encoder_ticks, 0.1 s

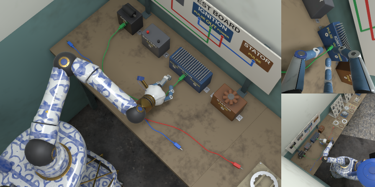R joints -22 75 -83 123 140 89 -45, 580 -238 100, 87 -4 -50, 21 -88 43, 31, tips 0 -24 147, 20 12 147, -20 12 146. Torso joints 493. Camera 6 -545 1550, 30 24 -92, 53 -85 -5
1795,2901,1100,3449,3644,3056,1536,31,0,-24,147,20,12,147,-20,12,146,493

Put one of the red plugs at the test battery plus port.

1825,2871,1090,3462,3566,3172,1449,31,0,-24,147,20,12,147,-20,12,146,494
